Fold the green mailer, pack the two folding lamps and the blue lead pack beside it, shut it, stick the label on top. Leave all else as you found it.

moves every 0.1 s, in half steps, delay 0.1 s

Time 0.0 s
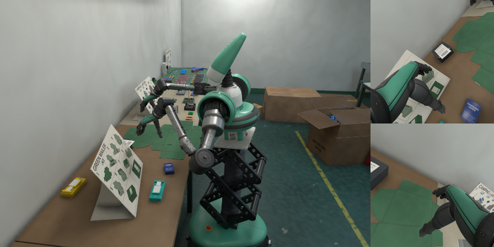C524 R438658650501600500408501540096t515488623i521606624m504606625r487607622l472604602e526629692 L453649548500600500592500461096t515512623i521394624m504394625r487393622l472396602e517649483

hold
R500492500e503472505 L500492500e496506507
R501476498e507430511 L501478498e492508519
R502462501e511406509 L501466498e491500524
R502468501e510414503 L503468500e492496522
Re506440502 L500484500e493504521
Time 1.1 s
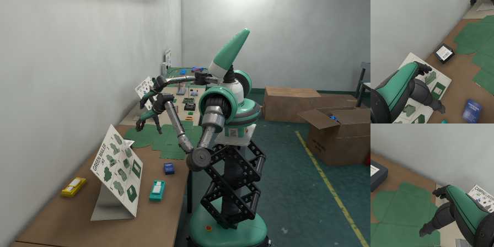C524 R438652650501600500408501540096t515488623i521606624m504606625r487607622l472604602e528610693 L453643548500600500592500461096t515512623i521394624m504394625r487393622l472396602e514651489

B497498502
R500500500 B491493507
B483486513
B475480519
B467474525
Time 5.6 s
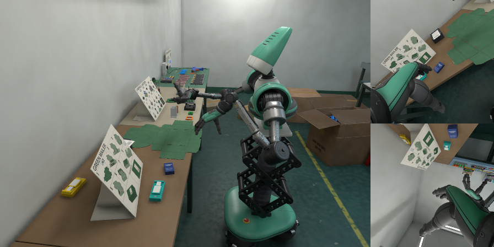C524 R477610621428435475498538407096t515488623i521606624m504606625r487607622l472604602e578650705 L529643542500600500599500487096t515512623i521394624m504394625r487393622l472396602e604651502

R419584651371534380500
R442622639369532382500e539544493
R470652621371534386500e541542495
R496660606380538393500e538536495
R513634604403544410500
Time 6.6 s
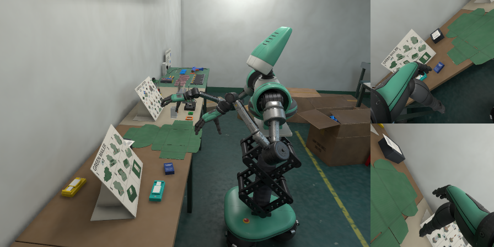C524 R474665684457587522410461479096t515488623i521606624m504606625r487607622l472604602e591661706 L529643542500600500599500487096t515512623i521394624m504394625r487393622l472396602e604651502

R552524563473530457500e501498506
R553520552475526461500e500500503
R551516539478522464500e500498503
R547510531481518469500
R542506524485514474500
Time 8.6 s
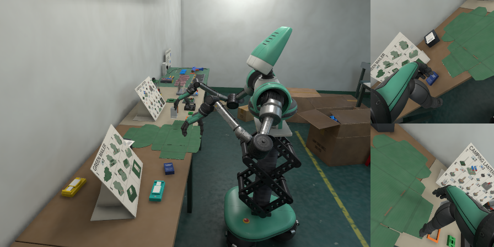C524 R496671699505600499401505513096t515488623i521606624m504606625r487607622l472604602e591660709 L506656566503600500599497487064t515493624i521414626m504414625r488413622l472406607e580644506

L403552599501500498500t500488500i500511500m500512500r500512500l500515502e413540596
L404552600t500497500i500501500m500501500r500505500l500510500
L407554597500500500500t501488498i500506499m500503499r500504500l500506499
L424540580t500499500i500504500m500503500l500500499
L459522544t500499500i500502500m500501500l500502500
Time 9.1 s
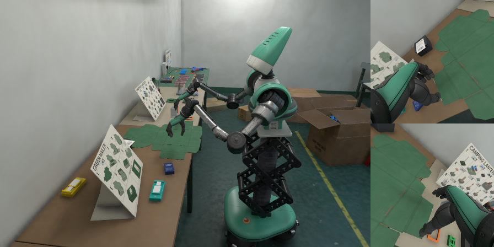C524 R496671699505600499401505513096t515488623i521606624m504606625r487607622l472604602e591660709 L483669590506600499599494487039t516478624i521425625m504424625r488424622l473422609e561651531

L489506514t500490498i500507499m500505499
Lt500499500i500501500m500501500
Lt500502500
L500498500500500500500
R499504502t500502501i500498501m500498500r500498500l500499501 L494502501t500503501
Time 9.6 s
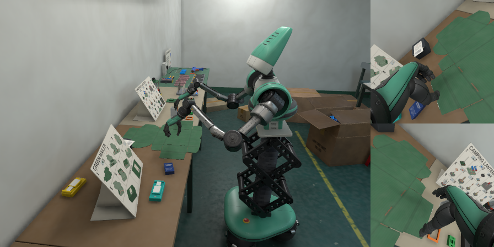C524 R496671699505600499401505513096t515488623i521606624m504606625r487607622l472604602e591660709 L482670592505600499599495487038t515479624i521427625m504426625r488425622l473423609e560651533

R476528507500500497500t500507501i500493501m500492500r500492500l500495503 L471526497499500494500i500499500
R450556510501498496500t500511501i500489501m500488500r500488500l500492504 L444556493499500492500
R433574512501498493500t500512500i500487500m500488500r500488500l501492504 L427574491499500489500
R433578512499500494500t500512500i500489500m500488500r500488500l501492504 L425576490499500489500
R453570510500500497500t500512500i500489500m500488500r500488500l500492503 L447572492
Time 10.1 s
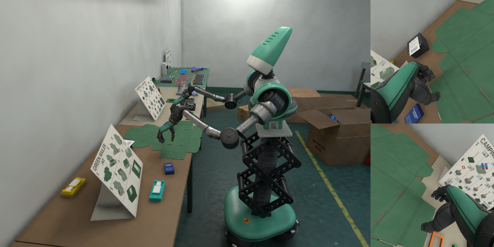C524 R485685702510599499401510513073t515503624i521590625m504591625r488591622l473595607e584657705 L469684591513599498598487487040t515480625i521426625m504425625r488425622l473423609e555649541

R478564505i500497500m500498500r500494500l500492502 L473566496500498497500
R496558502502500501500t500502500i500499500m500499500r500499500l500496501 L491560498
R500556500t500501500i500499500m500499500r500498500l500496500 L498556499
R500538500t500512500i500492500m500494500 L500540500
Rt500501500i500499500m500499500r500499500l500499500
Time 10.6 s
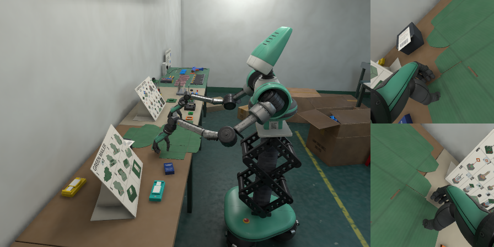C524 R482700702511599499401511512056t515512624i521583626m504584625r488584622l472585609e584659702 L465699590515599498598485488040t515480625i521426625m504425625r488425622l473423609e556652545

Rt500503500i500498500m500499500r500499500
Rt500495500i500501500m500499500
Ri500501500l500499500
Ri500501500
R500500500 L500500500
R500504500 L500504500
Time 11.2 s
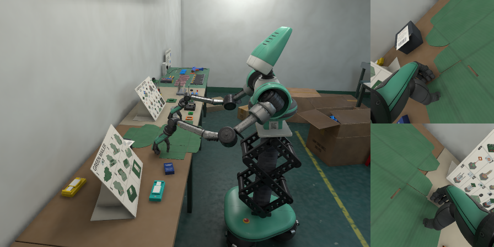C524 R482700702510599499401510513056t515511624i521582625m504582625r488583622l472584609e584659702 L465699590515599498598485488040t515480625i521426625m504425625r488425622l473423609e556652545

R500506500 L500506500
hold
hold
R517504498 L517504496
R534504497 L533504491
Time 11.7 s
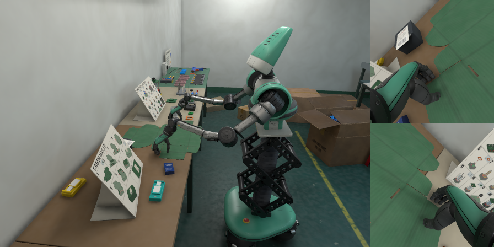C524 R482700702510600499401510513056t515511624i521582625m504582625r488583622l472584609e585660702 L465699590514599498598486488040t515480625i521426625m504425625r488425622l473423609e556652545

R550504492 L547504487
R559504489i500498500 L553504486
R560504484 L555504483i500502500m500501500e531512456
R557504482i500497500 L553504479
R553504474 L547504471
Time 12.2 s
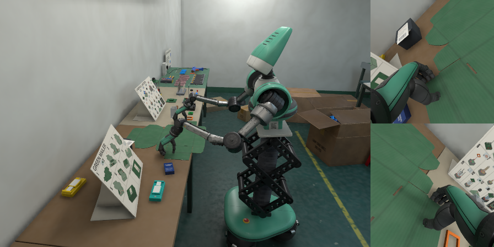C524 R494700700509600499401509513058t515511624i521584625m504583625r488583622l472584609e597666706 L477699587513599498598486488041t515480625i521425625m504425625r488425622l473423609e564656534

R551504464i500497500 L543504463m500502500
R544504453i500497500m500498500 L537504455
R535496451i500497500 L531496453
R514460465 L511460468i500501500
R496426486 L495424488
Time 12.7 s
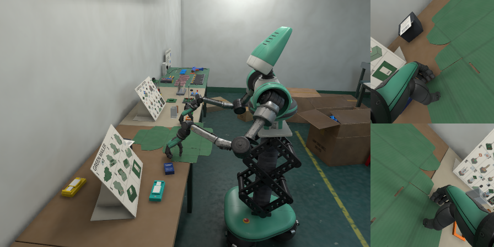C524 R505699690510600499401510513055t515511624i521581625m504582625r488583622l472584609e603669705 L486699577514599498598486488039t515480625i521426625m504426625r488425622l473423609e571656524

R490436500i500501500m500501500 L489436501i500499500m500499500
Rm500501500 L495474503498502499500i500499500
hold
Ri500501500
R496498502497504500500 L503500505t500502500i500498500m500498500r500498500l500498500
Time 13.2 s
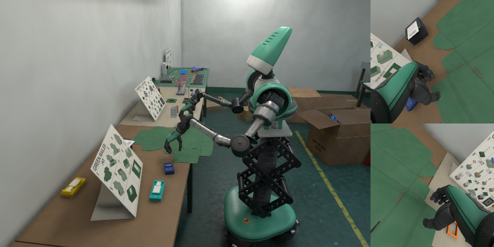C524 R503689689510599499401510513056t515511625i521582625m504582625r488583622l472584609e600667705 L484689576515599498598485487040t515480625i521426625m504426625r488425622l473423609e568653524

R481490508485520496500 L522502539502500504500
R464482512472540493500 L542504578502500507500
R457478511465550492500 L552506600501500508500l500499500
R457478514465552492500 L552504603499500507500
R457478514465552492500 L554504601501502506500e495522540
